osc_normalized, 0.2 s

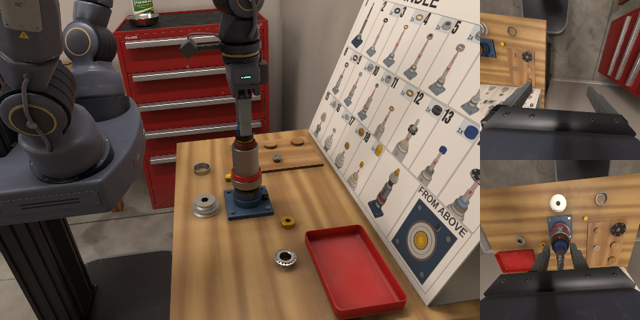R 414 -226 194, 0 0 -100, 1 100 0, 40. L 452 185 342, 0 0 -100, 0 100 0, 110. Base. Camera 337 -831 481, 9 85 -52, 99 -14 -5

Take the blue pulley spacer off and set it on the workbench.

[0.000, 0.003, -0.024, 0.000, 0.000, 0.000, 0.28, 0.000, 0.000, 0.000, 0.000, 0.000, 0.000, -1.00, 0.000, 0.000, 0.000]
